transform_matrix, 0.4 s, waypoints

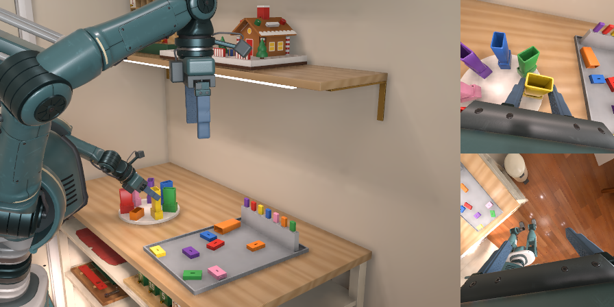R 388 -283 540, 0 0 -100, 0 -100 0, 110. L 360 518 103, 69 17 -71, 26 -97 1, 45. Base. Camera 245 -1128 737, 23 93 -28, 97 -24 -1
right matrix: 1.000 0.000 0.000 0.388 0.000 -1.000 0.000 -0.283 0.000 0.000 -1.000 0.540; gripper: 0.110
left matrix: 0.681 0.255 0.686 0.360 0.187 -0.967 0.174 0.518 0.708 0.009 -0.706 0.103; gripper: 0.045
base: 0.000 0.000 0.000

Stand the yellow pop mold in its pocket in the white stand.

right matrix: 1.000 -0.001 0.000 0.388 -0.001 -1.000 0.000 -0.283 0.000 0.000 -1.000 0.540
left matrix: 0.682 0.255 0.686 0.360 0.186 -0.967 0.175 0.518 0.707 0.009 -0.707 0.083; gripper: 0.042
